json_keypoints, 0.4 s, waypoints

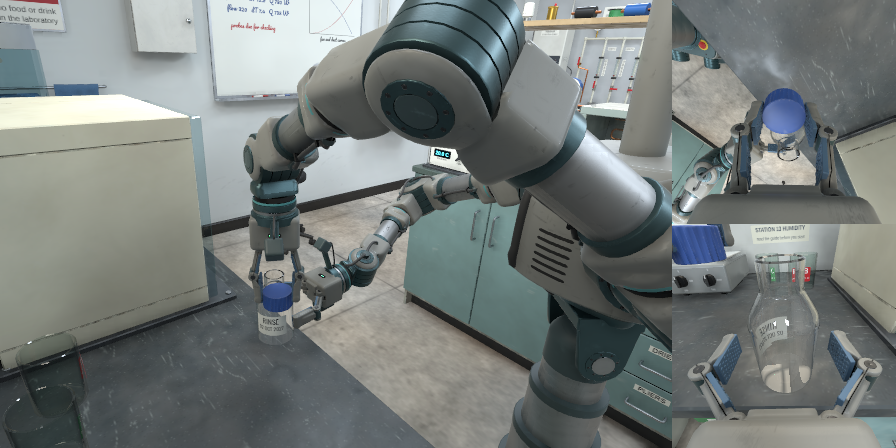R 528 -47 60, 68 72 -9, 73 -69 0, 96. L 502 42 156, 0 0 -100, 98 20 0, 45. Camera 355 589 505, 10 -92 -38, -99 -12 3
{"right": {"points": [446.0, -134.0, 70.0, 486.0, -7.3, 60.0, 570.1, -86.8, 59.4]}, "left": {"points": [502.7, 42.9, 275.9, 534.3, 48.7, 155.8, 470.7, 35.8, 156.0]}}

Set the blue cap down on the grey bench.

{"right": {"points": [399.6, -182.6, 82.6, 439.6, -55.9, 72.7, 523.7, -135.3, 72.1]}, "left": {"points": [493.0, 70.3, 193.4, 519.6, 76.0, 73.3, 465.1, 65.0, 73.6]}}
